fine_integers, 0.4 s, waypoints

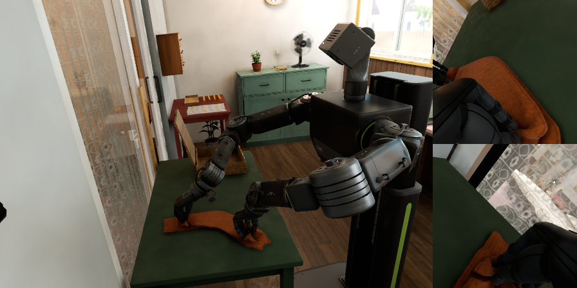R 642 -77 23, 15 -1 -99, 99 -4 15, 0, tips 11 33 106, 19 42 106, 3 43 108, -11 38 102, -23 40 92. L 433 52 21, -5 10 -99, -50 86 11, 0, tips 13 -26 103, 17 -36 103, 4 -35 103, -10 -38 103, -23 -40 92. Base. Camera 629 774 655, -15 -91 -38, -98 19 -9
64154,-7712,2269,21788,20947,1513,0,1095,3265,10598,1869,4229,10559,273,4322,10754,-1053,3818,10180,-2269,3977,9206,43276,5236,2094,8043,-30044,-1661,0,1271,-2574,10345,1728,-3612,10331,388,-3486,10345,-1050,-3773,10257,-2348,-3989,9161,0,0,0

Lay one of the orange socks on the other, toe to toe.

64114,-7907,2145,21807,20972,1483,0,1964,7786,7958,1462,1957,9359,426,2782,9902,-1048,3845,10217,-2305,4027,9203,43237,5061,2055,8042,-30047,-1547,0,1754,-5842,8628,1456,-1965,9336,449,-2752,9854,-1049,-3767,10257,-2338,-4074,9159,-2,-1,-1
